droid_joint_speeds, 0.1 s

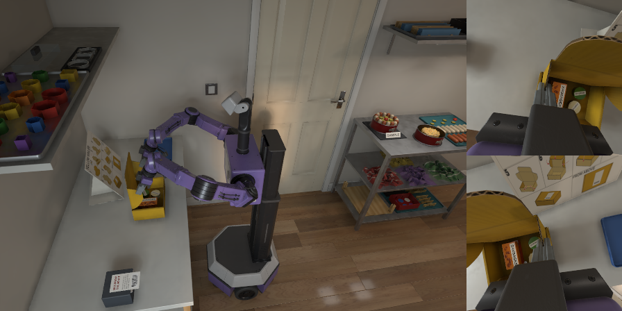R joints 110 31 86 92 -67 -98 92, 599 -91 974, 47 0 -88, 0 -100 0, 2. L joints 135 30 56 98 -57 -78 89, 585 129 977, 48 5 -88, 10 -99 0, 2. Torso joints 613. Base. Camera 286 1229 2019, -12 -79 -60, -99 12 4

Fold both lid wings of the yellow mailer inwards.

[0.04, -0.03, -0.05, -0.02, 0.02, -0.02, 0.12, 1.00, 0.02, -0.07, -0.03, -0.03, 0.01, -0.02, 0.09, 1.00, 0.000, 0.000, 0.000, 0.00]
